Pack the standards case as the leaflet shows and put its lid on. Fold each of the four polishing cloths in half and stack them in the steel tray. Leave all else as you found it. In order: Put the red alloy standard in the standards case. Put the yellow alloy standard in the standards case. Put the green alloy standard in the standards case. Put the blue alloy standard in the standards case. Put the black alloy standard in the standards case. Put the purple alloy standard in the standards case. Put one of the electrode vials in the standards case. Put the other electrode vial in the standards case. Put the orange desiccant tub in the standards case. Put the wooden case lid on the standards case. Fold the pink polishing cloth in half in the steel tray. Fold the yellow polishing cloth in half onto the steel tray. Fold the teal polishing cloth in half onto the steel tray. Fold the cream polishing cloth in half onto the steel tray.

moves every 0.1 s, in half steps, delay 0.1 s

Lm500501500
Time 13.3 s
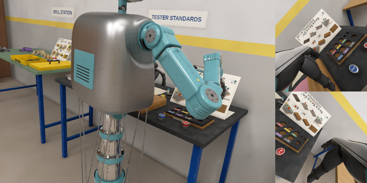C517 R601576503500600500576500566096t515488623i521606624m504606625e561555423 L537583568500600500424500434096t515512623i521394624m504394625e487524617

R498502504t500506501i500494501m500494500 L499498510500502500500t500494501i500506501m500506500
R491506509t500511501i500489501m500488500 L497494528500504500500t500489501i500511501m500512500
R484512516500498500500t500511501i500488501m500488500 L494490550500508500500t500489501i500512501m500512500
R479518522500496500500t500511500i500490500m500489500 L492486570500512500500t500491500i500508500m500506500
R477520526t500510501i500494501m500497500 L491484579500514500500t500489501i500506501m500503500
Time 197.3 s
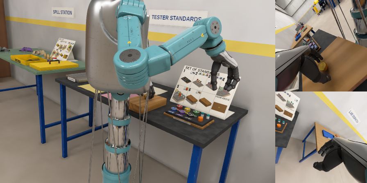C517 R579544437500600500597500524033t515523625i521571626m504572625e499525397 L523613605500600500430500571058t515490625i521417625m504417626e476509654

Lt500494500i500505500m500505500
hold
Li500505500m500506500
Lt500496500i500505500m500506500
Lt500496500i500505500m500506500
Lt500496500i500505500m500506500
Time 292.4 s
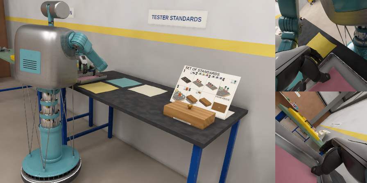C517 R393622789477585547448448568060t515509624i521584626m504584625e431581682 L384606724486598512429482568050t515486624i521421625m504420625e307571739

R509504493
R513504491
R515504490t501497501
R513504489
R513504489
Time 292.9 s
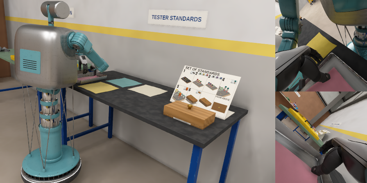C517 R396622787477585547448448568060t515509625i521584626m504584625e433581680 L384606724486598512429482568050t515486624i521421625m504420625e307571739

R513504489
R511504491
R509504493t500496499
R509504493
R507504495t500496499
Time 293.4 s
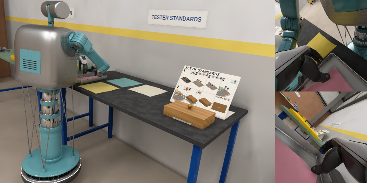C517 R399622785477585547448448568059t515510625i521584626m504584625e436582678 L384606724486598512429482568050t515486624i521421625m504420625e307571739

hold
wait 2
R502504498
R504504496
R507502495
R509502493
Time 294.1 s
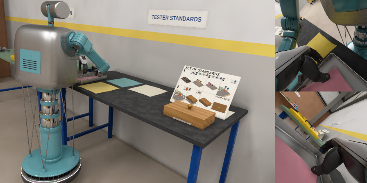C517 R400622784477585547448448568060t515509624i521584626m504584625e437582677 L384606724486598512429482568050t515486624i521421625m504420625e307571739

R509502493
R509502495
R506502497e508498497
R504502498
R502502498
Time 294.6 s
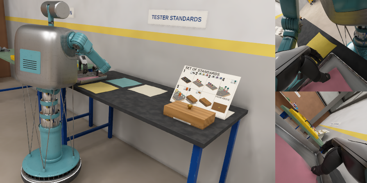C517 R402622783477585547448448568060t515509624i521584626m504584625e439582676 L384606724486598512429482568050t515486624i521421625m504420625e307571739

hold
hold
R500496500498500500500
R498490500496500498500
R496484500494500495500t500498500
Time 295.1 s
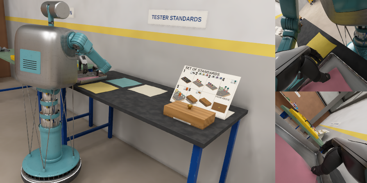C517 R402622783477585547448449569061t515508624i521584626m504584625e439581676 L384606724486598512429482568050t515486624i521421625m504420625e307571739

R496482498493498493500t500502500
R501488494493496493500
R505496489493496493500t500503500
R504500486491496495500
R503500488491494495500
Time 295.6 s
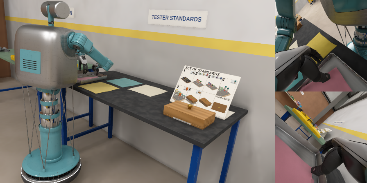C517 R402619781481589541444456570061t515508624i521584626m504584625e443577677 L384606724486598512429482568050t515486624i521421625m504420625e307571739

R505500489493494493500
R506500487493496493500
R506500487491496493500
R505502489491494493500
R503504490493494493500
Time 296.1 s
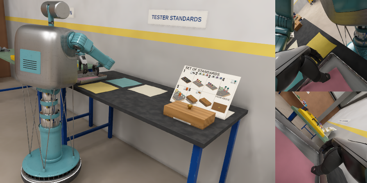C517 R404619777485593533439465571060t515509624i521584626m504584625e446574677 L384606724486598512429482568050t515486624i521421625m504420625e307571739

R503508490494496495500
R503514494496498498500
R502522496496500498500
R500520500
R500514500498500498500
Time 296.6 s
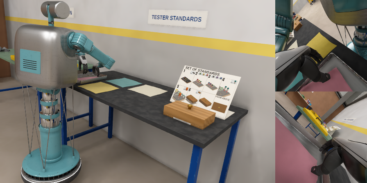C517 R405623775488595528435472571060t515509624i521584626m504584625e446573678 L384606724486598512429482568050t515486624i521421625m504420625e307571739

hold
hold
R500502500
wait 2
R498502502
R496502504502500502500
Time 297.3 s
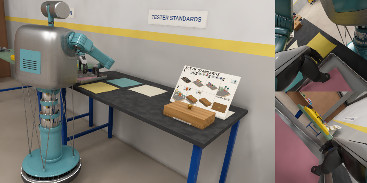C517 R405624775489596527435473571059t515510624i521584626m504584625e445574678 L384606724486598512429482568050t515486624i521421625m504420625e307571739

R491500505
R489500505502500502500t500499501
R487500507504500502500
R487500507504500504500
R487502507t501500500
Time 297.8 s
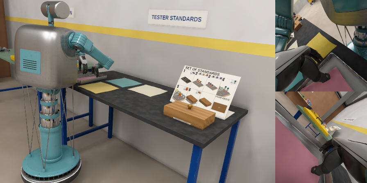C517 R402624776488595529435470570060t514509625i521584626m504584625e444574679 L384606724486598512429482568050t515486624i521421625m504420625e307571739

R487502507504500502500
R487502507504500502500
R487502507504500504500t502500500e493500505
R487502507
R487502507504500502500t502500500
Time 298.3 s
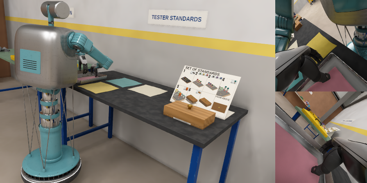C517 R399624778485594531436467570060t515509625i521584626m504584625e442575680 L384606724486598512429482568050t515486624i521421625m504420625e307571739

R485502506
R487502507504500504500
R489502507
R491502505502500502500
R491502505
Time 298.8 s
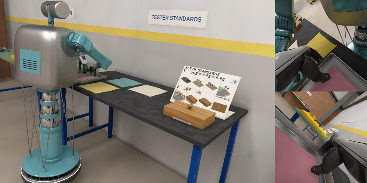C517 R396624780483593533437464569059t515510625i521584626m504584625e440575681 L384606724486598512429482568050t515486624i521421625m504420625e307571739

R494502503502500502500
hold
hold
Rt500499499
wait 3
R500490502498500498500
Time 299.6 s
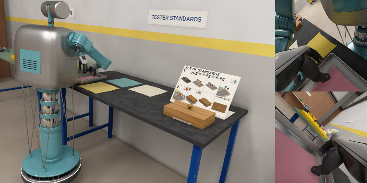C517 R395624781483593534437463568060t515509624i521584626m504584625e439576682 L384606724486598512429482568050t515486624i521421625m504420625e307571739

R500478502494500495500t501499501
R506464501491500491500t500500501
R512460497487500488500
R519462492485500488500
R526468487485500486500
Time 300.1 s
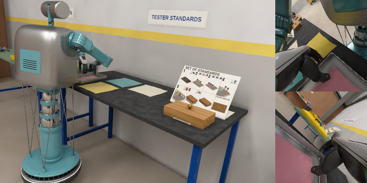C517 R396617780488595528435472570060t516509624i521584626m504584625e441570684 L384606724486598512429482568050t515486624i521421625m504420625e307571739

R530472487485500486500
R528474487485500488500
R524474487487500488500
R521478488489500491500
R515484492491500493500
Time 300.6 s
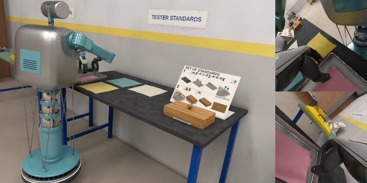C517 R404610776500599515433489573060t515509625i521584626m504584625e446562686 L384606724486598512429482568050t515486624i521421625m504420625e307571739

R511490495494500495500
R506494499496500498500
hold
hold
hold
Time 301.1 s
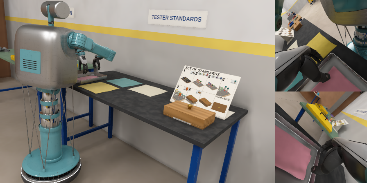C517 R407607775504599510433495574060t515509625i521584626m504584625e447559687 L384606724486598512429482568050t515486624i521421625m504420625e307571739

Lt505497500i500496500
Lt530482498i501481498m500488502
Lt550460486i503460491m500462499
Lt549440468i505446477m500441487
Lt521432456i504457475m500443477
Lt489443461m500464478
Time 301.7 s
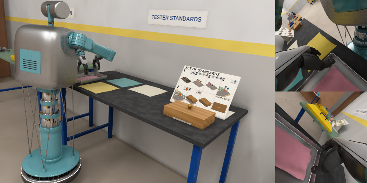C517 R407607775504599510433495574060t515509625i521584626m504584625e447559687 L384606724486598512429482568054t564452613i524382617m504384625e307571739

Lt483466476i501491491m500486489
Lt493490492i499500501m500498498
Lt498506504i494522518m500523516
Lt495521512i491555529m500569519
Lt483534512i492582522m501598486
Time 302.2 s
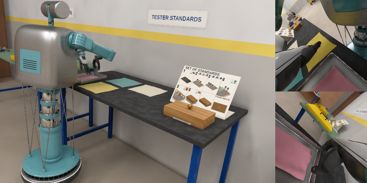C517 R407607775504599510432495574060t515509625i521584626m504584625e447559687 L384606724486598512429482568025t560399576i524363604m504355609e307571739

Lt471544503i497571508m502580458
Lt471539496i501543498m502539455
Lt479526496i501514497
Lt489510496m500502493
Lt496503496i500504499m500501495
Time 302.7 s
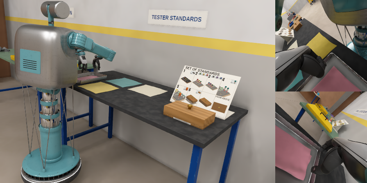C517 R407607775504599510432495574060t515509625i521584626m504584625e447559687 L384606724486598512429482568000t528452585i517448626m506456580e307571739

Rt504502500i500504500m500501500 Lt498501497i500502499
Rt530519499i501519497m500511501 Lt499501498
Rt551543486i503538488m500534499 Lt498501498m500500499
Rt550564468i505548477m500553488
Rt520572455i505539476m500553478
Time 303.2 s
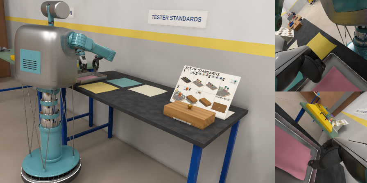C517 R407607775504599510433495574060t544525624i522603623m504597627e447559687 L384606724486598512429482568000t522456581i517452624m506457575e307571739

Rt492558460m500535478
Rt484533477i501509491
Rt493510492i499499501m500504496
Rt496494506i493478519m500483512
Rt493479513i490445530m500430520
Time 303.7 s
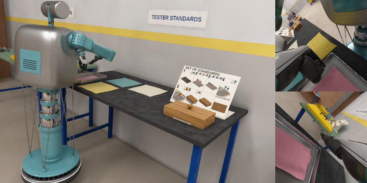C517 R407607775504599510433495574030t561601575i526642599m504651604e447559687 L384606724486598512429482568000t521456580i517452624m506457575e307571739

Rt481465512i492419523m501399488
Rt469456501i497429509m502416460
Rt470462493i501458498m502459456
Rt481476493i501486497m501491477
Rt491490497i500496499m501498493
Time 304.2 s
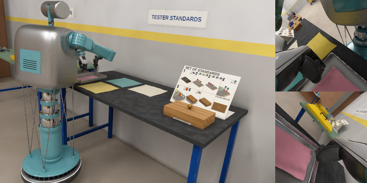C517 R407607775504599510432495574000t532556585i517554626m506545585e447559687 L384606724486598512429482568000t521456580i517452624m506457575e307571739

Rt496498498i500496499m500500494
R500500498502500500500t499499499m500500496 L499500506498498498500
R502502496502498502500t499499499 L500500518496492496500
R505502494504498504500t499499498 L498502532495486491500
R509502495505500507500 L499502546493480487500
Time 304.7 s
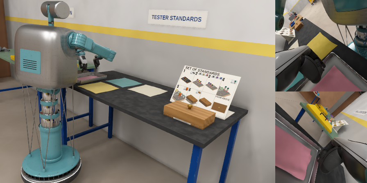C517 R407607775503599511432494573000t523545582i517549625m506544575e447560686 L384606726488599511427484566000t521456580i517452624m506457575e306571739

R509504493507498509500t498500499 L500502554494476485500
R509504491507498509500t499500500 L500502556494476485500
R511504491505498509500 L500504556492476483500
R509504493505498509500 L500504554492476483500
R509504493507498507500 L500502554492476485500
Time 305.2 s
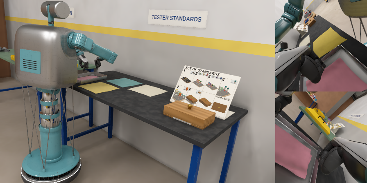C517 R409608773496599516432485572000t521545580i517548625m506544575e450563681 L384607739500600502414499550000t521456580i517452624m506457575e297574739

R509504491507498509500 L500502554492476485500
R509504493505498509500 L500502554494476483500
R509506493505498509500 L500504554494476483500
R509508493505498507500e510508485 L506508555494476483500e486506496
R507508493505498507500e508506487 L512512554496476483500
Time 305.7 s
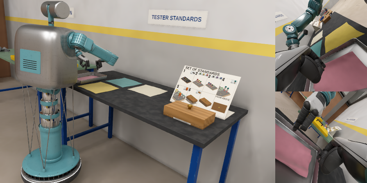C517 R411609771488597522432476569000t521544580i517548625m506544575e453566677 L385607754515599496406515529000t521456580i517452624m506457575e292577738

R507510493505498507500 L518516554498476484500
R505514494505498507500 L524518555498476484500
R502516496504498504500 L528520554500476484500
R502518496502500504500 L530522554500476482500
R500520496502500504500 L530526552500476482500
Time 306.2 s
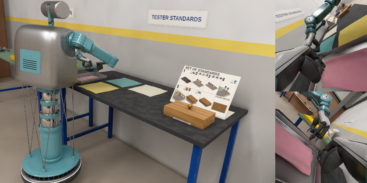C517 R412612770482595526432469567000t521544580i517548625m506544575e453569673 L390612769530595498405530507000t521456580i517452624m506457575e294579736

R498524496 L529528550500476484500
R498524498 L529532544501482488500
R498524500502500500500 L526538533501488490500
R498520500 L522536523501492494500
R500514500 L517532512
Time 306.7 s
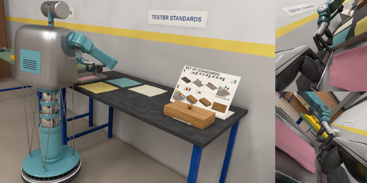C517 R412618769480594527433467566000t521544580i517548625m506544575e452573672 L398620782543590504410543490000t521456580i517452624m506457575e304581732

R498508500 L511522505
R498504500
hold
hold
hold
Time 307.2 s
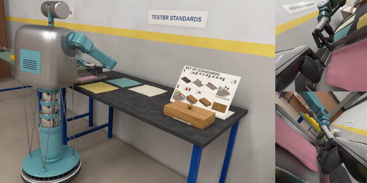C517 R412620769480594527433467566000t521544580i517548625m506544575e451574672 L401625783543590505411543489000t521456580i517452624m506457575e309580731

R500502500 L500502500
R500504500 L498504500
R498506502 L498506498
R498506502 L496508500
R498508502 L498508500
R498508500 L498508500
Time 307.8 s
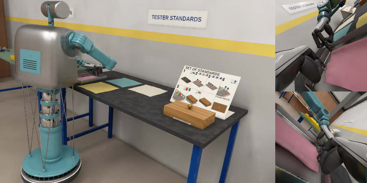C517 R411621769480594527433467566000t521544580i517548625m506544575e450574672 L400626783543590505411543489000t521456580i517452624m506457575e309581731

R498506500 L500508498
R500506502 L500508498
R500504502 L500506500
R498502500
L500502500
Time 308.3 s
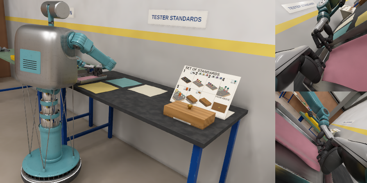C517 R411623769480594527433467566000t521544580i517548625m506544575e449575673 L400628783543590505411543489000t521456580i517452624m506457575e309581731

R500502500 Li500501500
hold
hold
Li500501500
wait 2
R500502500
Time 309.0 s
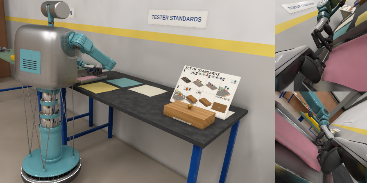C517 R411623769480594527433467566000t521544580i517548625m506544575e449575673 L400628783543590505411543489000t521456580i517453624m506457575e309581731

R500504500
R500508502
R498512502
R498514502
R500512502
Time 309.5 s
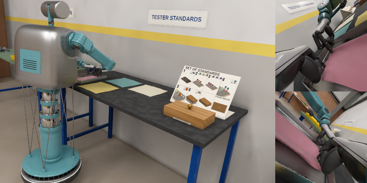C517 R411625769480594527433467566000t521544580i517548625m506544575e448576673 L400628783543590505411543489000t521456580i517453624m506457575e309581731

R500508500
R500506500
Li500499500
hold
hold
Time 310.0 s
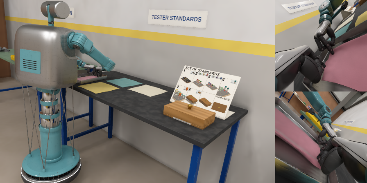C517 R411627770480594527433467566000t521544580i517548625m506544575e447577673 L400628783543590505411543489000t521456580i517453624m506457575e309581731

R500500500
R500502500 L500504500
hold
Li499497501
hold
Ri500499500
Li499497501
hold
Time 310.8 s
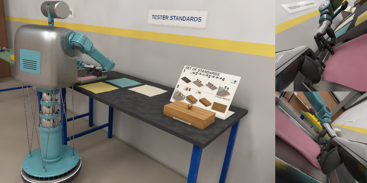C517 R411627770480594527433467566000t521544580i517548625m506544575e447577673 L400628783543590505411543489000t521456580i517453624m506457575e310581731

hold
hold
R502500500
R504500498
R508500497i500501500
R509500495 Li500501500
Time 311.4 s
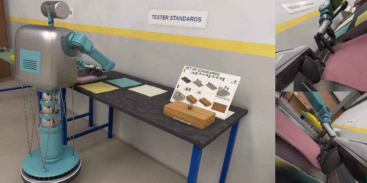C517 R411627769480594527433467566000t521544580i517547624m506544575e447577673 L400628783543590505411543489000t521456580i517450625m506457575e309581731

R511500495
R511502495
R506502497 Li500501499
R504500498 Li500502499
hold
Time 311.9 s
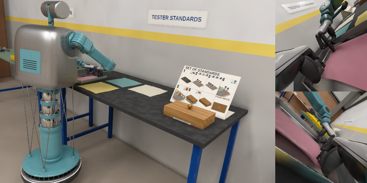C517 R413627768480594527433466566000t521544580i518546624m506544575e448577672 L400628783543590505411543489000t521456580i517451625m506457575e310581731

hold
R500502500 Li500503499
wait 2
Li500503499
hold
R502500498i499503501
R504500496 Li501504498
R506500497i499503501 Li501505498
R508502497i499503501
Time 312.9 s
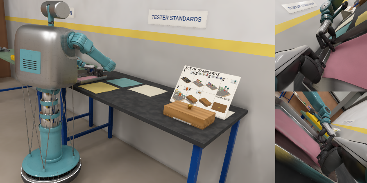C517 R414627768480594527433467566000t521544580i517547624m506544575e449577671 L400628783543590505411543489000t521456580i518454624m506457575e310581731

R509502495 Li501504498
R509502495 Li501504498
R506500497 Li501505498
R504500498i500498499 Li500505498
hold
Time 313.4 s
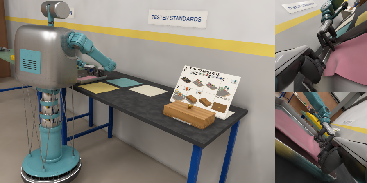C517 R416627767480594527433467566000t521544580i517551625m506544575e450577670 L400628783543590505411544489000t521456580i518456623m506457575e310581731

R502502500i500498499 Li501505498
Ri500498499 Li501504498
Ri501496499
hold
hold
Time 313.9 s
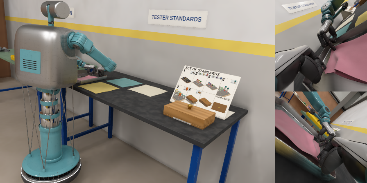C517 R416627766480594527433467566000t521544580i517547624m506544575e450577670 L400628783543590505411544489000t521456580i519460621m506457575e310581731

Ri499500500 Li500502499
Ri499501500
Ri499502500 L500502502
L502498502
L504492502
L506484505
